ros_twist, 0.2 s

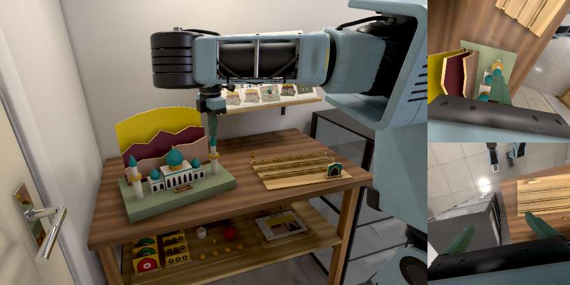R 339 -133 278, 0 0 -100, 0 100 0, 110. L 416 432 197, 1 0 -100, -98 -18 -1, 0. Base. Camera -337 633 513, 88 -23 -41, -28 -96 -5

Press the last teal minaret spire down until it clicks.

right_twist: {linear: {x: 0.000, y: 0.000, z: 0.000}, angular: {x: 0.00, y: 0.00, z: 0.00}}
right_gripper: {position: 0.110}
left_twist: {linear: {x: 0.000, y: 0.000, z: 0.015}, angular: {x: 0.00, y: 0.00, z: 0.00}}
left_gripper: {position: 0.000}
cmd_vel: {linear: {x: 0.000, y: 0.000}, angular: {z: 0.00}}
